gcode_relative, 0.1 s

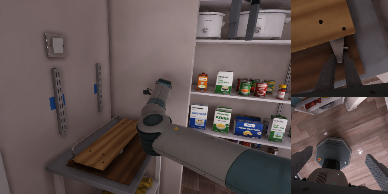R 441 -34 1292, 0 0 -100, 0 -100 0, 128. L 781 72 821, 24 9 -97, 36 -93 0, 19. Base. Camera 184 609 1238, 73 -62 -27, -64 -77 3

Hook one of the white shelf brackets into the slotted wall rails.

T2 G91 G1 X-3.5 Y3.2 Z-0.3 A-0.1 B0.2 C-4.0 S0.2
